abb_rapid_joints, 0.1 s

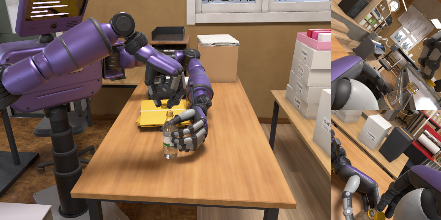R joints 102 1 -69 74 -101 79 -160, 761 200 1205, -1 -2 -100, 60 80 -2, 20, tips 26 57 217, 41 105 220, 11 102 219, -18 75 98, -39 73 89. L joints 84 67 -99 106 24 20 140, 764 229 1058, -8 -99 -10, -100 8 1, 54, tips 27 -39 218, 37 -119 219, 7 -120 219, -22 -120 212, -48 -119 191. Torso joints 413. Camera 1604 -467 1616, -72 57 -39, 63 78 -2
T_ROB_R: MoveAbsJ [102.3,1.4,-68.9,74.3,-100.8,78.9,-159.6], vmax, fine, tool0;
T_ROB_R: g_MoveTo 20.2;
T_ROB_R: Set_thumb [26.2,57.4,217.4];
T_ROB_R: Set_index [41.5,105.5,219.6];
T_ROB_R: Set_middle [10.6,102.0,218.8];
T_ROB_R: Set_ring [-17.8,74.9,97.8];
T_ROB_R: Set_little [-38.8,73.2,88.9];
T_ROB_L: MoveAbsJ [83.7,66.6,-98.6,105.5,24.5,20.4,139.8], vmax, fine, tool0;
T_ROB_L: g_MoveTo 54.4;
T_ROB_L: Set_thumb [26.6,-38.7,217.7];
T_ROB_L: Set_index [36.9,-118.9,219.2];
T_ROB_L: Set_middle [7.2,-119.9,218.9];
T_ROB_L: Set_ring [-22.0,-119.6,212.4];
T_ROB_L: Set_little [-48.3,-118.7,191.1];
Set_torso [413.5];

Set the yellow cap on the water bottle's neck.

T_ROB_R: MoveAbsJ [100.8,0.3,-68.7,73.4,-101.0,76.6,-162.6], vmax, fine, tool0;
T_ROB_R: g_MoveTo 5.2;
T_ROB_R: Set_thumb [28.0,67.1,215.1];
T_ROB_R: Set_index [40.4,99.9,218.0];
T_ROB_R: Set_middle [10.3,98.9,217.7];
T_ROB_R: Set_ring [-17.4,75.0,97.7];
T_ROB_R: Set_little [-37.7,72.5,88.7];
T_ROB_L: MoveAbsJ [83.7,66.5,-98.8,105.4,24.8,20.5,139.3], vmax, fine, tool0;
T_ROB_L: g_MoveTo 39.5;
T_ROB_L: Set_thumb [26.0,-48.1,216.3];
T_ROB_L: Set_index [36.6,-114.2,218.3];
T_ROB_L: Set_middle [7.3,-118.9,218.6];
T_ROB_L: Set_ring [-21.9,-118.0,211.9];
T_ROB_L: Set_little [-48.2,-118.5,191.1];
Set_torso [415.9];
